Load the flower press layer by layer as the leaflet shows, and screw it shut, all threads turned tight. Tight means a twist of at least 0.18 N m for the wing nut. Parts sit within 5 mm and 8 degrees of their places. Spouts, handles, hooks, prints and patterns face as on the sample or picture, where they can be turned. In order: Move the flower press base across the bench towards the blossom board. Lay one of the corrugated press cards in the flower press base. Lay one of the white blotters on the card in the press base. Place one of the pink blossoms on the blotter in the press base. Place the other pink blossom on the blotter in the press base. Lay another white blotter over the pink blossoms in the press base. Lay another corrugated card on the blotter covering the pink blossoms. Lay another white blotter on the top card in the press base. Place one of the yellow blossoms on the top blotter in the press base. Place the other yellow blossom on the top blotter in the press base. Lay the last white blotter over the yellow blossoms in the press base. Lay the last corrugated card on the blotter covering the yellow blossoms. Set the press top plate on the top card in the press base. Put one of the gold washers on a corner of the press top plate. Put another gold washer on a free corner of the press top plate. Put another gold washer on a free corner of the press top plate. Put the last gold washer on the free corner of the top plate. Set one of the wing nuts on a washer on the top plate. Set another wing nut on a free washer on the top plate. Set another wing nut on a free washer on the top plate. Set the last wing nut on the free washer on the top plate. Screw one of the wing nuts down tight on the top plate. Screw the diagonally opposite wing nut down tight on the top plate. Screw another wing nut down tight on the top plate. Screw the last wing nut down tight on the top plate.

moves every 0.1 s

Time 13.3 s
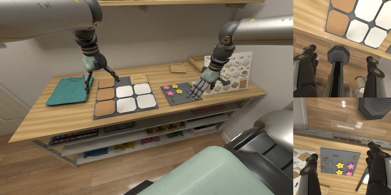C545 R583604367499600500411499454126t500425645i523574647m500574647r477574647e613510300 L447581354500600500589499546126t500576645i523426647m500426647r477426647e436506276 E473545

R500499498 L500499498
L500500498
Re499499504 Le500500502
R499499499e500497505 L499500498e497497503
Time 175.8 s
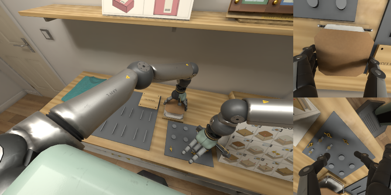C549 R569648295500600500418500442063t500459645i523602629m500539647r477601631e625538267 L553655365501600500403501523126t500577644i523429646m500428646r477428646e493559325 E519549

hold
L497499500
hold
hold
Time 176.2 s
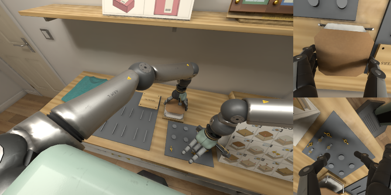C549 R569648295500600500418500442063t500459645i523602629m500539647r477601631e625538267 L553655365502600500403502523126t500577644i523429646m500428646r477428646e495559324 E519549

hold
L497499498
L496499498r500504502
hold
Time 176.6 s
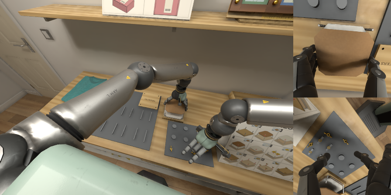C549 R569648295500600500418500442063t500459645i523602629m500539647r477601631e625538267 L553655365502600500403502523126t500577644i523429646m500428646r477428646e494559325 E519549

hold
hold
hold
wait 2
L496501493501500501500
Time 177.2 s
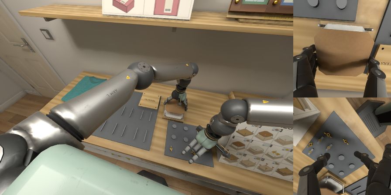C549 R569648295500600500418500442063t500459645i523602629m500539647r477601631e625538267 L553655365502600500403502523126t500577644i523429646m500428646r477428647e494559325 E519549

L495505489502500501500
L496510491
L498514496
L499515498
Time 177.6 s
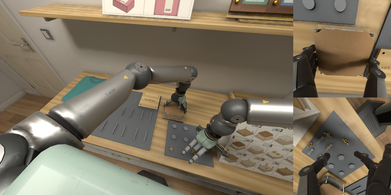C549 R569648295500600500418500442063t500459645i523602629m500539647r477601631e625538267 L552658362501600501403501523126t500577644i523429646m500428646r477428647e492561326 E519549

L499513499
L498507499500500500500
L498502498
hold
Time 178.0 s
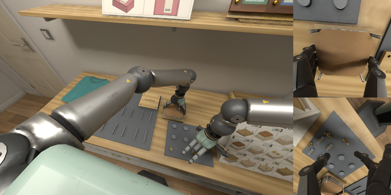C549 R569648295500600500418500442063t500459645i523602629m500539647r477601631e625538267 L552663362501600501403500523126t500577644i523429646m500428646r477428647e493563325 E519549

hold
L498499499
Lt500496502i500503501m500502501r500502501
Lt500499500i500501500m500501500r500501500
Lt500501500i500499500m500499500r500499500
hold
Li500499500m500499500r500499500
Lt500501499i500499500m500499500r500499500
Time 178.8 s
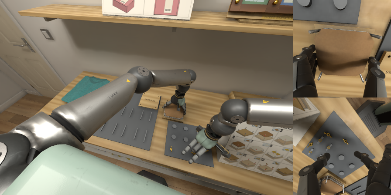C549 R569648295500600500418500442063t500459645i523602629m500539647r477601631e625538267 L552663362501600501403500523126t500579643i523427646m500427646r477427646e493564325 E519549

L498498499t500503498i500497500m500497499r500497499
L498491499t500505496i500493497m500494497r500494497
L497482499t500503498
L495475500t500500499i500496498e494482505
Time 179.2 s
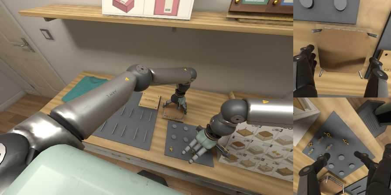C549 R569648295500600500418500442063t500459645i523602629m500539647r477601631e625538267 L552659362501600501403500523126t500582641i523422644m500422644r477422644e492561326 E519549

L490473503t500499501i500499500
L475482512
L460494520
L453499525499501500500
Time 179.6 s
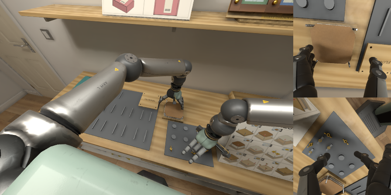C549 R569648295500600500418500442063t500459645i523602629m500539647r477601631e625538267 L542652368501600502403500523126t500582642i523420644m500420643r477420643e481555332 E519549

L453500525
L453501525
L454501524500501500500
L455501523
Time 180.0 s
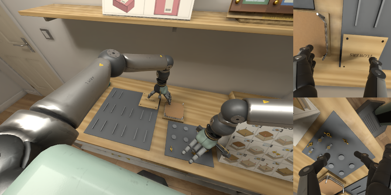C549 R569648294500600500418500442063t500459645i523602629m500539647r477601631e625538267 L522653379501600501403501524126t500581642i523420644m500420643r477420643e466554337 E519549

L460501521e481497504
L469500516
L480500510500500500500
L490500504
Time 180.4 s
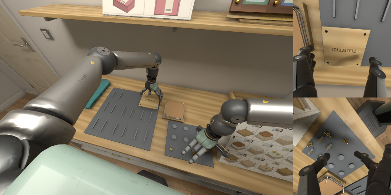C549 R569648294500600500418500442063t500459645i523602629m500539647r477601631e626538267 L509653386501600501403501525126t500581642i523420644m500420643r477420643e458553338 E519549

L496499500500500500500
hold
hold
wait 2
L500500499
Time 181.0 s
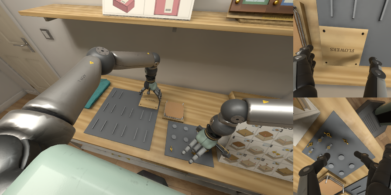C549 R569648295500600500418500442063t500459645i523602629m500539647r477601631e625538267 L508653387501600500403501525126t500581642i523420644m500420643r477420643e458553338 E519549

L501500499
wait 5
L499499499
hold
hold
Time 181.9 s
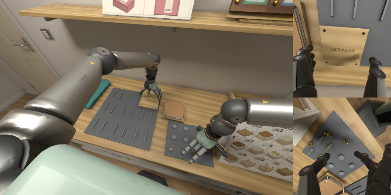C549 R569648295500600500418500442063t500459645i523602629m500539647r477601631e625538267 L508654387501600501403501525126t500581642i523420644m500420643r477420643e458553338 E519549

L499506499t500501499i500499499m500499499r500499499
L499514499t500505497i500495497m500495497r500495497
L499520499t500508494i500492494m500492495r500492495
L500522500t500509493i500491493m500491494r500491494
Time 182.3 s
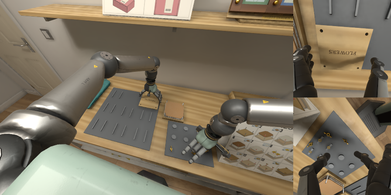C549 R569648295500600500418500442063t500459645i523602629m500539647r477601631e625538267 L508659388501600500403501525126t500585640i523417641m500416641r477416641e460557338 E519549

L500520499500499500500t500507495
L499515499
L499512499i500498499
L499510498
